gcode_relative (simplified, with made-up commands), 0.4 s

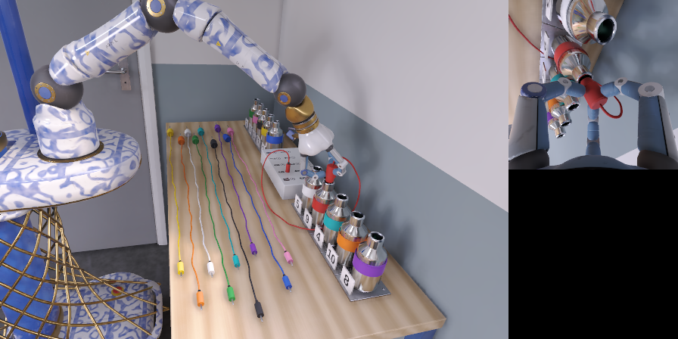R 719 -234 169, 53 -8 -84, 83 -14 54, 26, tips 0 -21 130, 18 10 131, -18 10 131. Base. Camera 316 -892 559, 25 85 -47, 97 -25 6

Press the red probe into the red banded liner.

G91 G1 X0.2 Y0.1 Z-20.8 A0.0 B0.0 C0.0 S11.1
